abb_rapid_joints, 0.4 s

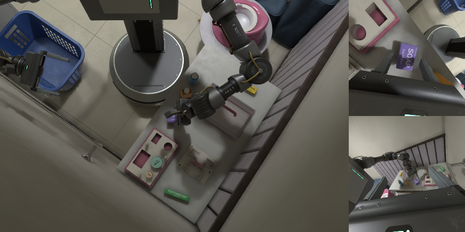R joints 23 76 -9 133 -28 28 -83, 412 -230 430, 26 96 -13, 94 -27 -18, 110. L joints 69 36 -86 101 -69 -9 -119, 488 170 59, 0 -31 -95, -100 -2 0, 70. Torso joints 764. Base. Camera 730 144 1445, -17 1 -99, 1 100 1
T_ROB_R: MoveAbsJ [22.6,75.7,-8.6,133.5,-27.7,27.6,-83.3], vmax, fine, tool0;
T_ROB_R: g_MoveTo 110.0;
T_ROB_L: MoveAbsJ [69.2,36.4,-85.7,101.0,-68.7,-9.4,-119.3], vmax, fine, tool0;
T_ROB_L: g_MoveTo 69.8;
Set_torso [763.6];
Set_base [0.0,0.0,0.0];

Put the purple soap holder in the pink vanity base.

T_ROB_R: MoveAbsJ [22.5,75.7,-8.5,133.5,-27.6,27.6,-83.3], vmax, fine, tool0;
T_ROB_L: MoveAbsJ [67.1,35.3,-86.4,98.8,-66.4,-10.8,-121.2], vmax, fine, tool0;
Set_base [-0.1,0.0,0.0];
